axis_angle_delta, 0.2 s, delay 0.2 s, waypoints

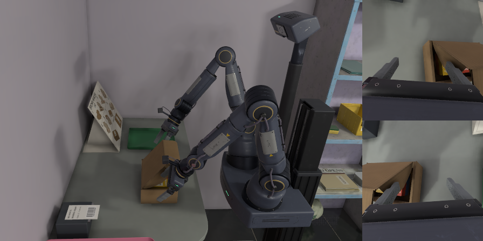R 467 -227 130, 52 32 -79, 17 -95 -27, 109. L 467 109 129, 52 -31 -80, -16 -95 26, 109. Base. Camera 552 1126 908, -12 -90 -43, -99 10 7

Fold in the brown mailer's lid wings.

right position: -2.6 0.1 -4.4; rotation: -0.02 1.00 0.00 16.3; gripper: 11.0
left position: -2.7 0.0 -4.4; rotation: 0.02 1.00 -0.02 16.3; gripper: 11.0
base: 0.0 0.0 0.0
